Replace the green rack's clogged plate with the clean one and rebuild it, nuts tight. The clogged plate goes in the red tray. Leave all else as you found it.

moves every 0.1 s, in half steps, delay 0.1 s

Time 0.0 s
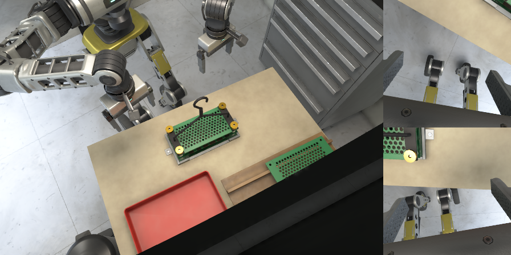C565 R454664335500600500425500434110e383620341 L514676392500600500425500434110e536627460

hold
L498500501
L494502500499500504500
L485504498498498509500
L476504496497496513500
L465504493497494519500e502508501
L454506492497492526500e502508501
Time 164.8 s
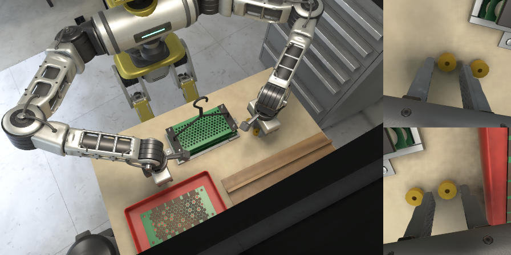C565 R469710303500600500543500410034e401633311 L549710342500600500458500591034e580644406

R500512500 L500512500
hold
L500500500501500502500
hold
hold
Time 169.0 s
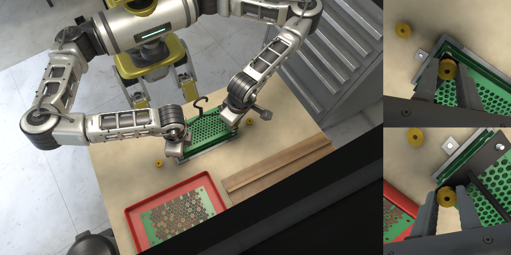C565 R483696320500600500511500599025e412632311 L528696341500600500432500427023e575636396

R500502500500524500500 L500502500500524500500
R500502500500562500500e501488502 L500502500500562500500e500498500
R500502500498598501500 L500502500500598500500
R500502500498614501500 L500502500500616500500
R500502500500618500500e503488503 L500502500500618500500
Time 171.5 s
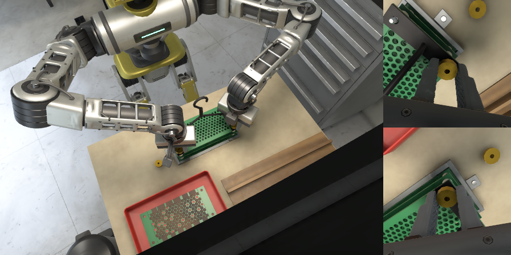C565 R483696320500600501400501495025e416614317 L528696341500600500583500445023e575640395

R499502498500498500510 L500502500500498500511
R500502500500488500509 L500502500500490500500
R500500500500470500500 L500500500500474500500
R500498500500434500500 L500498500498438501500
R500498500500400500500e494516493 L500498500498402501500
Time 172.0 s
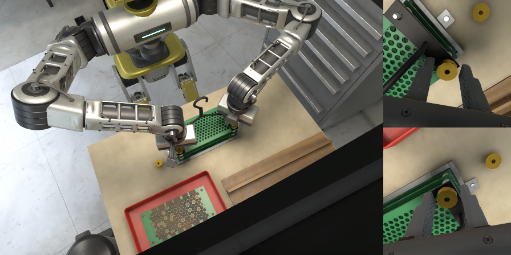C565 R483696320500600501402501478034e416615316 L528696341500600500590500457034e575640395

R500500500500386500500 L500500500500384500500
R500500500500382500500e494518493 L500500500500382500500e499492496
R499500498499382498500 L499500498500382500500
R500500500499382498500e494516493 L500500500500382500500
R500500500500382500500 L500500500501382502500
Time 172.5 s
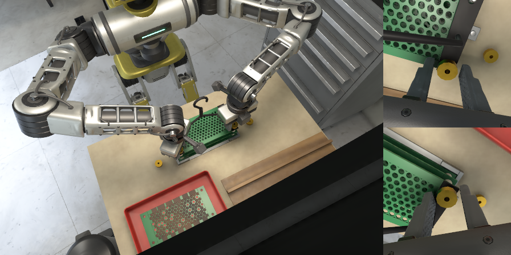C565 R483696320500600501474501404034e414620314 L528696341500600499580500560034e575639396

R500500500500382500500 L500500500500382500500e500496500
R500500500500382500500e497512497 L500500500500382500500
R500500500500382500500 L500500500500382500500
R500500500500382500500 L500500500501382502500e501492502
R500500500500382500500 L500500500501382502500
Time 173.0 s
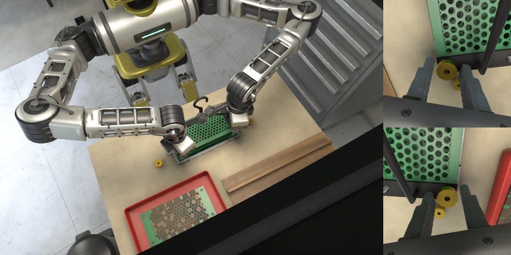C565 R483696320499600500575501434034e413624313 L528696341500600499481501598034e575638396

R500500500499382498500e497512497 L500500500500382500500
R500502500500382500500 L500500500500382500500
R500500500500382500500e499508498 L500500500500382500500
R500500500502382499500 L500500500500382500500
R500500500501382498500e495510497 L500500500501382502500e499492502
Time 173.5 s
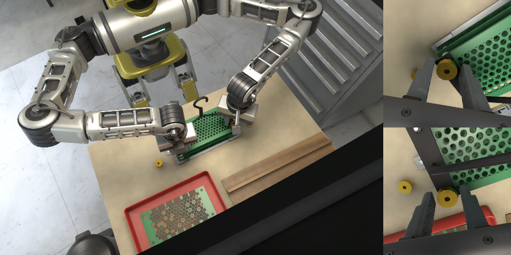C565 R483696320499600500592501539034e413628312 L528696341500600500403500526034e575637396

R500500500499382498500 L500500500501382502500
R500500500500382500500 L502500499500382500500
R500502500500392500500e499510498 L500500500500392500500
R500500500500432500500 L500500500500432500500
R500500500500476500500 L500500500500476500500
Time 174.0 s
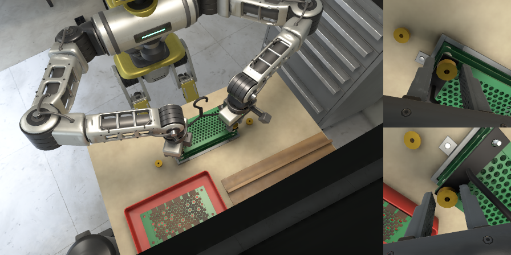C565 R483696320500600500513500599034e412631311 L528696341500600500429500430034e574636396

hold
R500500500
R500500500500502500466 L500500500500502500466
R500500500500512500500 L500500500500510500500
R500500500500528500500 L500500500500524500500
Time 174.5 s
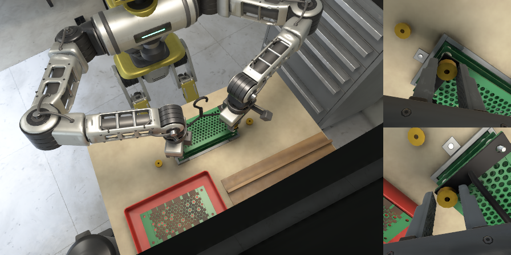C565 R483696320500600500510500599025e412632311 L528696341500600500431500428024e574636396

R500500500500564500500e501490502 L498500501500560500500e500498500
R500500500500600500500 L500500500500598500500
R500500500500616500500 L500502500500616500500
R500500500500618500500e503486503 L500502500500618500500e500504500
R500500500501618502500 L500502500500618500500
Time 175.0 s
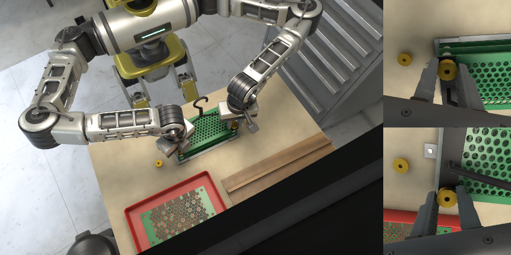C565 R483696320500600500578500563024e412630311 L528696341500600500400500496024e575637396

R500500500501618502500 L500502500500618500500
R500500500499618502500e503486503 L500502500499618498500e502502499
R500500500498618501500 L500502500499618498500
R500500500500618500500e503486503 L500502500500618500500
R500500500501618502500 L500502500500618500500
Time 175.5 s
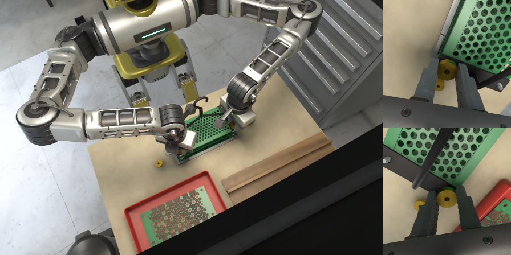C565 R483696320500600500591500458024e413626312 L528696341500600500453500588024e575638395

R500500500501618502500e505484505 L500502500500618500500
R500500500500618500500 L500502500500618500500
R500500500500618500500e502482506 L500502500500618500500e500498500
R498500501500618500500 L500502500499618498500
R498500501500618500500 L500502500499618498500
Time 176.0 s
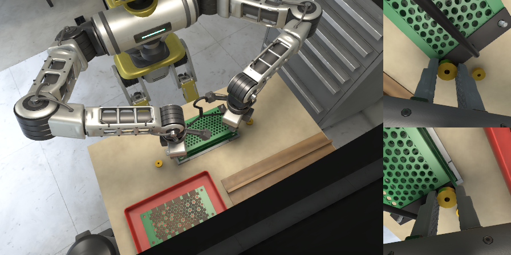C565 R483696320500600500502500400023e414622313 L528696341500600500558500581024e575639396

R500500500501618502500e506480507 L500502500500618500500
R500500500501618502500 L500502500500618500500
R500500500500618500500e506478509 L500502500500618500500e500500500
R500500500500618500500 L500502500500618500500
R500500500500610500500 L500502500500610500500
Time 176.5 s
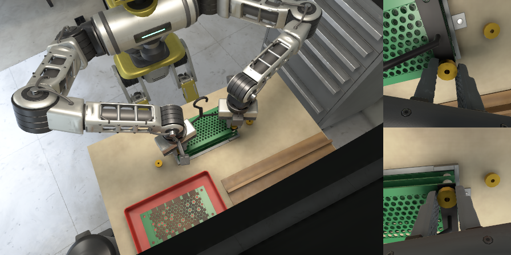C565 R483696320500600500411500455023e415617315 L528696341500600500599500483024e575639396

R500500500500568500500e506486507 L500502500500568500500
R500500500500524500500 L500502500500524500500
hold
hold
R500500500500488500511 L500500500500490500511
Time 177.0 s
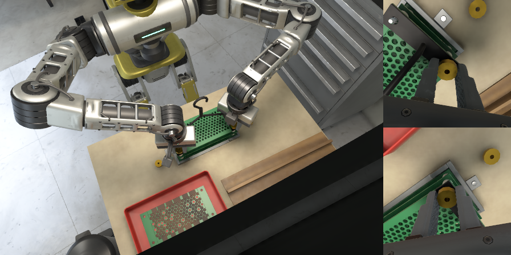C565 R483696320501600500400501495023e416614317 L528696341500600500583500445023e575640396

R500500500500470500500 L500500500500476500500
R500500500500434500500 L500500500500438500500e500496500
R500500500500400500500 L500500500500402500500
R500500500500386500500e496520493 L500500500500386500500e500492500
R500500500500382500500 L500500500500382500500
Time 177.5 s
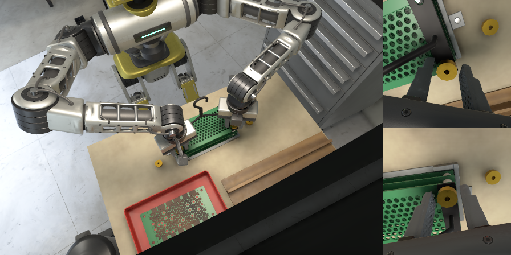C565 R483696320500600500419500441034e415617315 L528696341500600500600500497034e575640396

R500500500500382500500e498518494 L500500500500382500500
R500500500500382500500 L500500500500382500500
R500500500500382500500e497516495 L500500500500382500500e500494500
R500500500500382500500 L500500500500382500500
R500500500500382500500e497516495 L500500500500382500500
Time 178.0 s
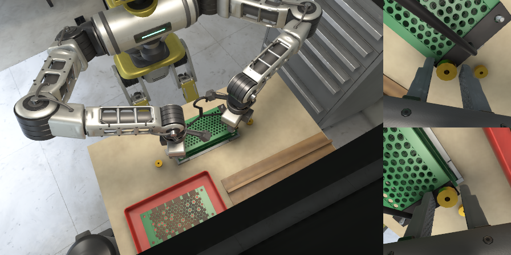C565 R483696320500600500518500402034e414622313 L528696341500600500547500588034e575639396

R499500498500382500500 L500500500500382500500
R500500500500382500500e497512497 L500500500500382500500e500494500
R500502500500382500500 L500500500500382500500
R500500500502382499500e495510497 L500500500500382500500
R500500500502382499500 L500500500500382500500
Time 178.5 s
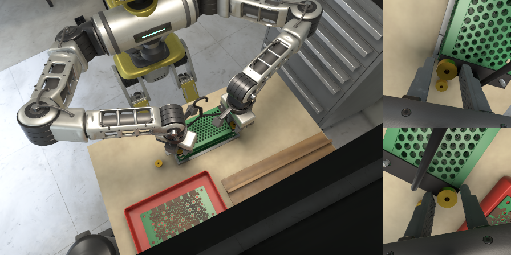C565 R483696320499600500596501473034e413627312 L528696341500600500441500581034e575638395

R500500500499382498500e498510499 L500500500500382500500e502492501
R500500500499382498500 L500500500498382501500
R500500500500382500500 L500500500498382501500
R500500500500382500500e499508498 L500500500501382502500e498494499
R500500500500384500500 L500500500501382502500
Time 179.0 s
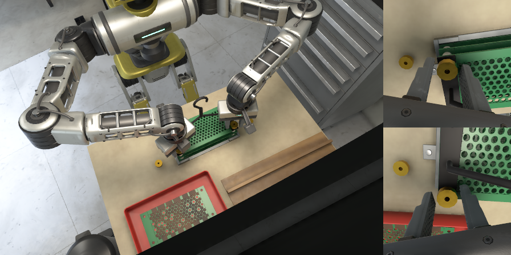C565 R483696320500600500566500575034e412630311 L528696341500600500402500482034e575637396

R500500500500392500500 L500500500500390500500
R500502500500432500500e500502500 L500500500500432500500
R500500500500476500500 L500500500500476500500
hold
hold
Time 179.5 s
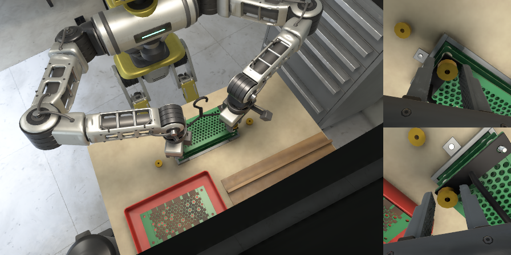C565 R483696320500600500509500600034e412631311 L528696341500600500432500426034e574636396

R500500500500512500466 L500500500500510500466
R500500500500530500500 L500498500500526500500
R500500500500566500500 L500498500500562500500e500498500
R500500500500598500500 L500498500500598500500
R500500500500614500500 L500500500500616500500
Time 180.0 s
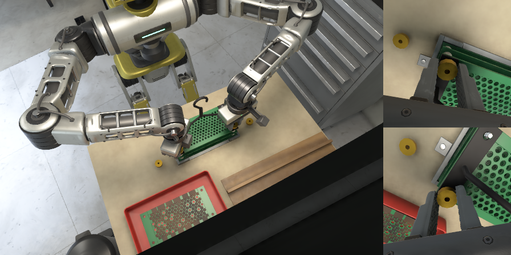C565 R483696320500600500543500590024e412631311 L528696341500600500411500453024e575636396

R500500500500618500500e501488504 L500500500500618500500e501502498
R500500500500618500500 L500500500500618500500
R500500500498618501500e503486503 L500500500500618500500
R500500500498618501500 L500500500500618500500
R500500500500618500500e503486503 L500500500500618500500e499500498
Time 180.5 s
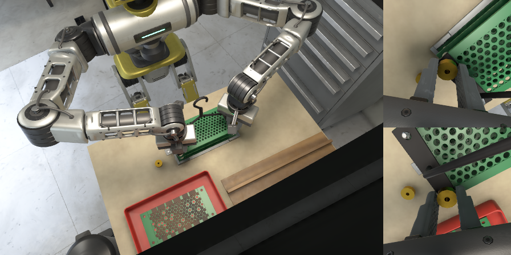C565 R483696320500600499600500501024e412628312 L528696341500600500419500559024e575638396

R500500500500618500500 L500500500500618500500
R500500500500618500500e503486503 L500500500500618500500
R500500500500618500500 L500500500500618500500
R500500500500618500500e503484505 L498500501500618500500
R500502500500618500500 L498500501500618500500e500500500
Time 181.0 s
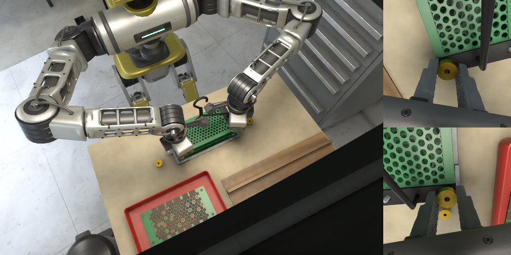C565 R483696320500600500545500411024e413624313 L528696341500600500518500598024e575639395

R500502500500618500500 L498500501500618500500
R500502500501618502500e505484505 L498500501500618500500
R500502500501618502500 L498500501500618500500
R500502500500618500500 L500500500500618500500e500500500
R500502500498618501500e504482507 L500500500500620500500
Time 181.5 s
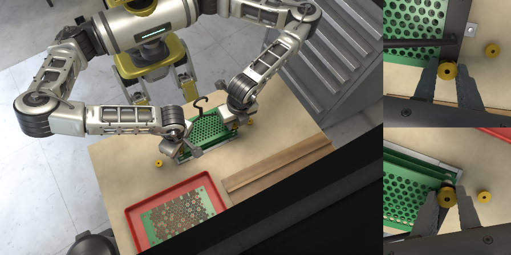C565 R483696320500600501439500420024e414620314 L528697341500600500596500528024e575640395

R500502500500618500500e507476511 L500500500500618500500
R500502500500610500500 L500500500500610500500
R500500500500568500500 L500500500500568500500
R500500500500524500500 L500500500500524500500
hold
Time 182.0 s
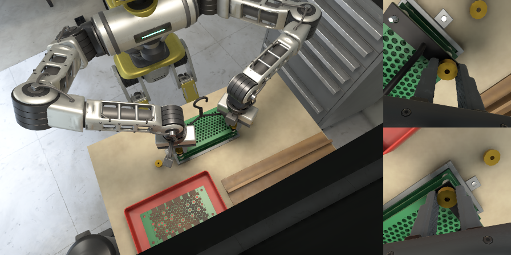C565 R483696320500600500400500494024e416615316 L528697341500600500584500445024e575640395

hold
R500500500500488500510 L500500500500490500510
R500500500500470500500 L500500500500474500500
R500500500500434500500 L500500500500438500500
R500500500500400500500e496516493 L500500500500402500500e501492502
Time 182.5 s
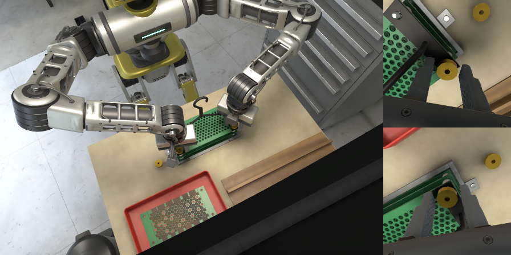C565 R483696320500600500403500478034e415616316 L528697341500600500591500458034e575640395

R500502500500386500500 L500500500500386500500
R500500500500384500500e494516493 L500498500500382500500
R500500500500382500500 L500500500500382500500
R500500500500382500500e497516495 L500500500500382500500e501494502
R500502500500382500500 L500500500500382500500
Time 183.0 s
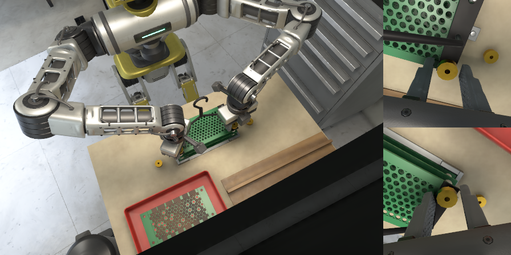C565 R483696320500600500474500403034e414621314 L528697341500600500580500560034e575639395

R500500500500382500500e497514495 L500500500500382500500
R500500500500382500500 L500500500500382500500
R500500500500382500500e497512497 L500500500500382500500
R500500500500382500500 L500500500500382500500
R500500500500382500500e497512497 L500500500500382500500e498492501
